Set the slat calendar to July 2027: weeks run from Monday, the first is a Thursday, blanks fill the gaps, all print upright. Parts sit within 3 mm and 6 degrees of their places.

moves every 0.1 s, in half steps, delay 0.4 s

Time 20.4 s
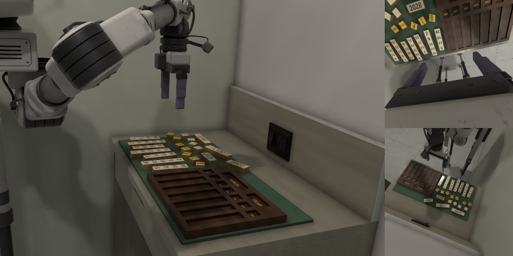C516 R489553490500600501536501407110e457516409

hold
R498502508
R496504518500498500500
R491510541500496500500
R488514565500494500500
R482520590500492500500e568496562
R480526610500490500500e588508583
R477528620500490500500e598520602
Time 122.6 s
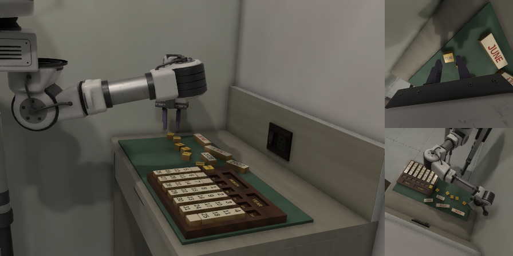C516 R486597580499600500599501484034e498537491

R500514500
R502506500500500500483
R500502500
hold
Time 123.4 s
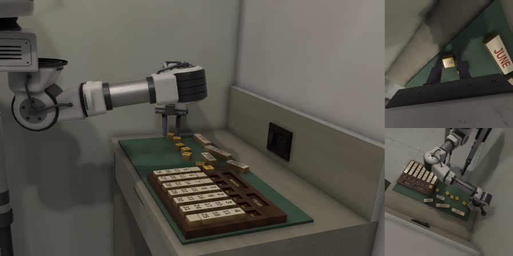C516 R486603580500600500599501484034e499540491

R500484500500500500491
R500470498e497478495
R505462489500504500500
R510460475500508500500
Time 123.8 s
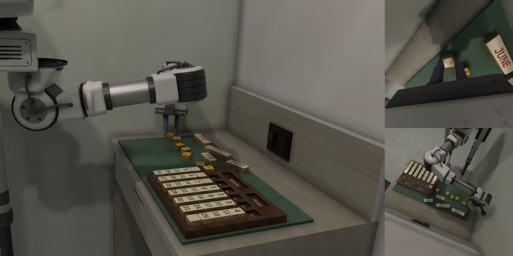C516 R486603580499600500599501484024e499540491

R517464451500516500500
R526470430500522500500e502482427
R535478407500530500500e499482403
R540486394500534500500e492480390
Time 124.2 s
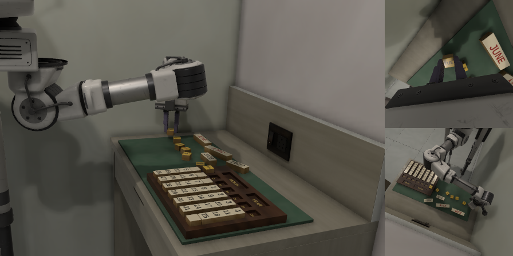C516 R486599579500600500599500484024e498536490

R541492388500536500500
R540496386500536502500
R540500386500536502500e473496392
R541500388498536500500e466494396
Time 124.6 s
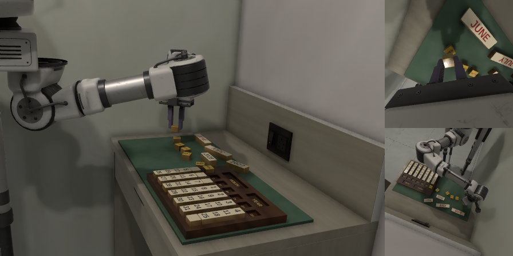C516 R490592568500600501596500471024e498533475

R541500388498536500500e461496401
R541500388498536500500e456500404
R542500386500536500500e451500409
R540502386500536500500e445500414
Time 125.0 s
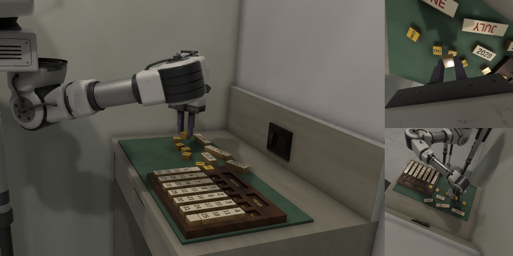C516 R499590544499600501585501447024e494531451

R539504388500536500500e444502422
R538506392498536500500e447504433
R536508403498532500500e453506444
R530510421500526502500e462504459
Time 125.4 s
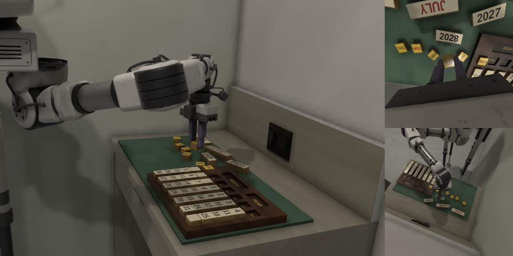C516 R508590517500600501566501424024e485531430

R520514445500516502500e477510474
R511514468500510500500e487508485
R505510487
hold
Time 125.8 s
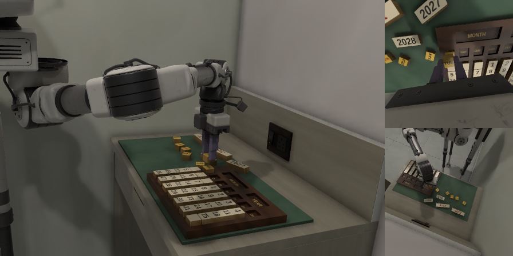C516 R515591497500600501547501412024e474532415

hold
hold
R500504500
R500508500
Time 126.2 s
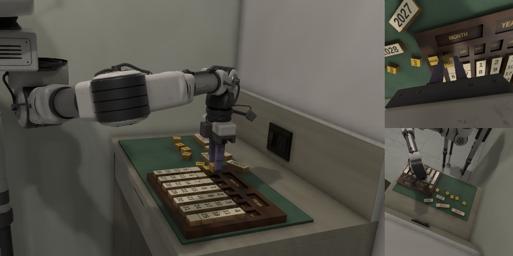C516 R519594487500600501536501407024e470533411

R500512500
R500512502
R500512502
R500510500
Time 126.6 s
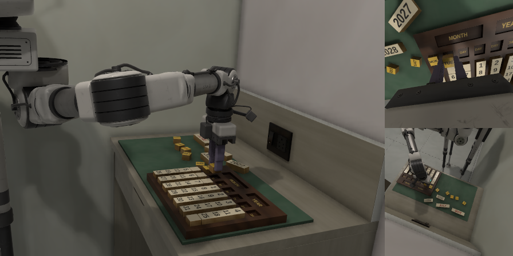C516 R519594487500600501536501407024e470534411

R500510500
R500512500
R500512500
R500512500
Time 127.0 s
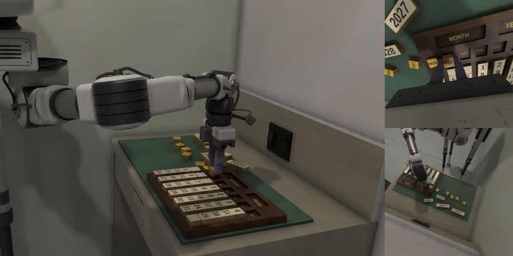C516 R519597487500600501536501407024e470535411

R500508500
R500504500
hold
hold
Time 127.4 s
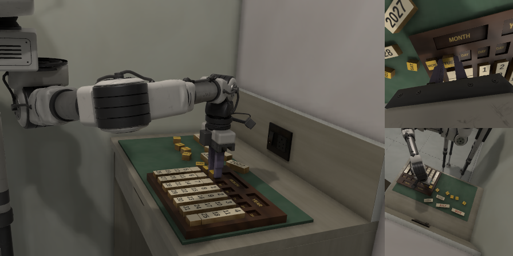C516 R519600487500600501536501407024e471536411

R500502500500500500510
R500502500500500500506
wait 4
R500496500
R500486500
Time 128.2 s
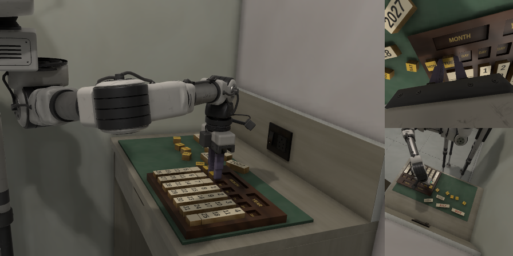C516 R519600487500600501536501407030e471537411

R500476502
R495474511500502500500
R492476527e509476516
R483480549498504500500
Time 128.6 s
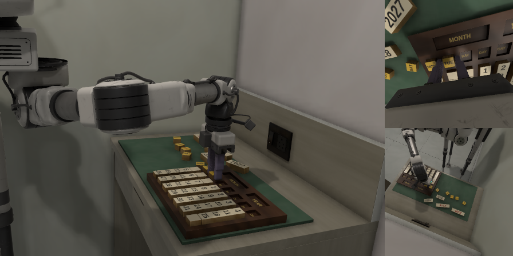C516 R519600487500600501536501407030e471537411

R476484570500508500504
R469488593500510500500
R464492609500510500500e552482571
R462496616500510500500e554480582
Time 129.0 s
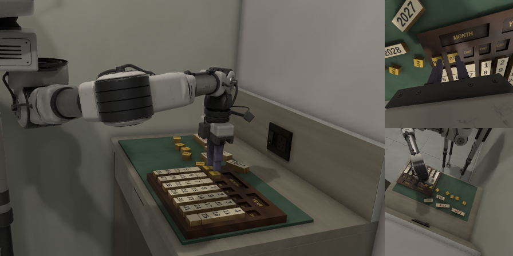C516 R518595491500600501535501406030e471534412

R462498615500512500500e550484587
R462500615502512500500e547490592
R460500614502510500500e542490595
R460500614502510500500e538492605
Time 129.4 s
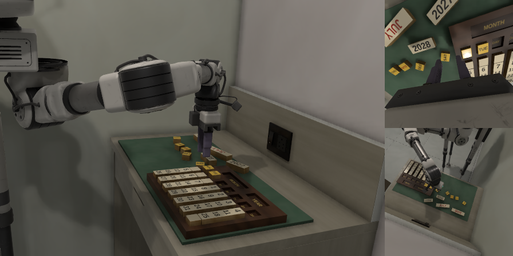C516 R511593511500600500529500404034e480530424

R462502615500510500500e532492605
R462504615500512500500e527498610
R463506613500512500500e519502609
R466510599502510500500e512506595
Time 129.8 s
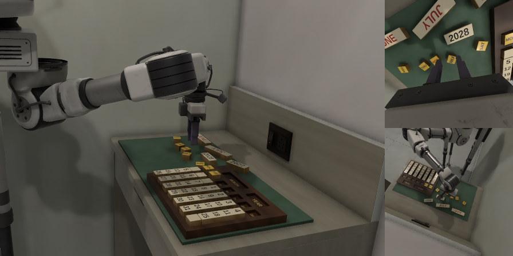C516 R503592535500600500521500402034e490527443

R474514580502506498500e506506575
R482518553502504498500
R489520532
R495512515500502500500
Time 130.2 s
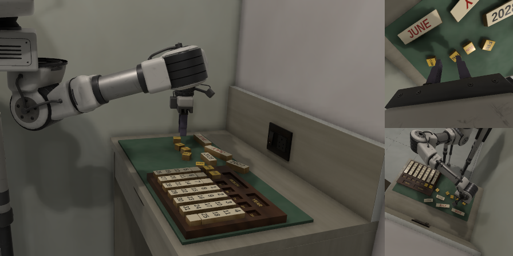C516 R495594559499600500512500401034e496526467

hold
hold
hold
hold
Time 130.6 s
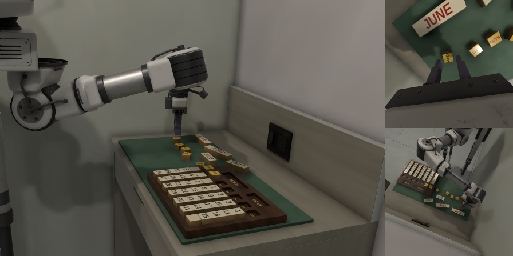C516 R492597569500600501510501400034e497528479

R502512498
R500522498
R500528500
R500524502
R500516500
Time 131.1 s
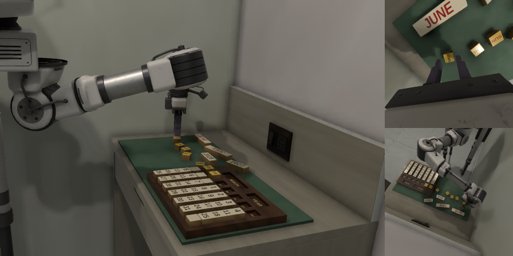C516 R492597569500600500509500400034e497528480

R500508500500500500483
hold
hold
hold
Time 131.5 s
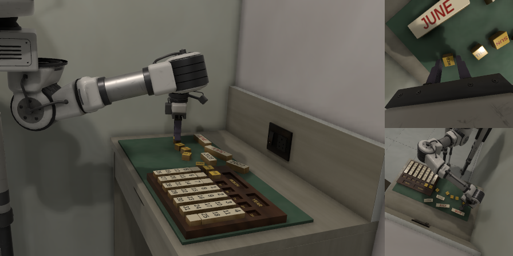C516 R492602569500600500509500400034e498531480

hold
hold
R500498500500500500491
R500486500
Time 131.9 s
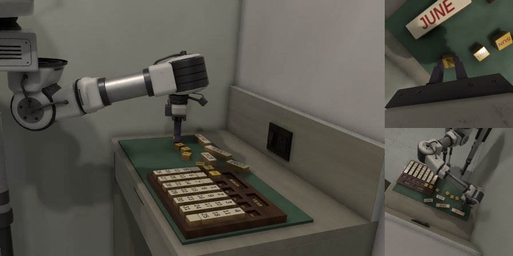C516 R492603569500600500509500400025e498532481

R500472498
R505462489500504500500e493474484
R507460477500510500500
R514464454500518500500
R521470431500526502500e498500428
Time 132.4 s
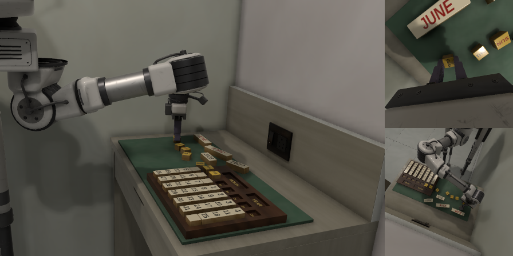C516 R492601569500600500509500400024e498531480

R533476409500536502500e496512407
R538484396500542500500e486504397
R539492390500546500500e475494392
R537496387500546500500e467490398
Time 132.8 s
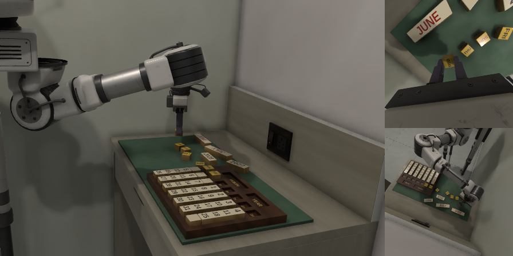C516 R494594562500600500500500400024e497526475

R537498389500546500500e462494402
R537500389498544500500e457492406
R537502387498544500500e452494411
R539502388500546500500e447494416
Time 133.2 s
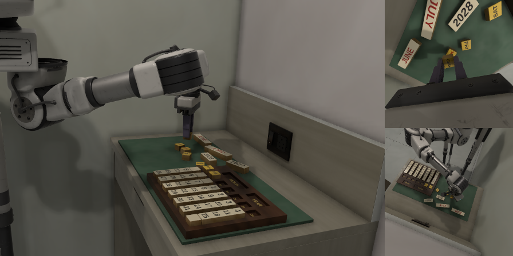C516 R502591540500600501469501405024e494527453

R539500390500546502500e446496422
R537500389500544502500e446498431
R537502387498544500500e445500434
R537506389498544500500e447500443
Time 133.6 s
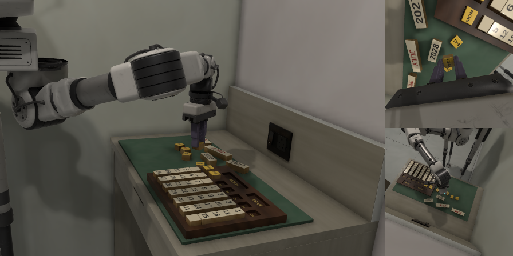C516 R509591517500600501440501420024e485526433

R534508403500540500500e455502455
R528510420500532500500e463504465
R518514445498522500500
R512516466498514500500
